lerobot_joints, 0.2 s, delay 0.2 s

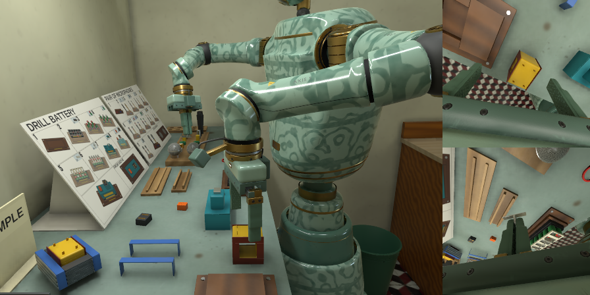R joints 101 51 -103 120 115 -72 149, 417 -142 945, -1 34 -94, -89 -42 -15, 2. L joints 90 83 -97 119 109 -92 65, 379 400 901, 0 0 -100, 0 -100 0, 110. Torso joints 312. Base. Camera 528 912 1198, -20 -94 -29, -97 22 -3
{"right_j1.pos": 101.1, "right_j2.pos": 51.0, "right_j3.pos": -103.4, "right_j4.pos": 119.8, "right_j5.pos": 114.6, "right_j6.pos": -72.0, "right_j7.pos": 149.4, "right_grip.pos": 2, "left_j1.pos": 89.9, "left_j2.pos": 82.5, "left_j3.pos": -97.1, "left_j4.pos": 119.0, "left_j5.pos": 109.0, "left_j6.pos": -92.2, "left_j7.pos": 65.0, "left_grip.pos": 100, "t1.pos": 311.7, "forward.pos": 0.0, "left.pos": 0.0, "turn_left.pos": 0.0}

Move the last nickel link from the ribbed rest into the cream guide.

{"right_j1.pos": 97.4, "right_j2.pos": 60.5, "right_j3.pos": -101.8, "right_j4.pos": 125.5, "right_j5.pos": 114.6, "right_j6.pos": -62.6, "right_j7.pos": 151.8, "right_grip.pos": 0, "left_j1.pos": 89.9, "left_j2.pos": 82.5, "left_j3.pos": -97.1, "left_j4.pos": 119.0, "left_j5.pos": 109.0, "left_j6.pos": -92.3, "left_j7.pos": 65.1, "left_grip.pos": 100, "t1.pos": 311.7, "forward.pos": 0.0, "left.pos": 0.1, "turn_left.pos": 0.0}
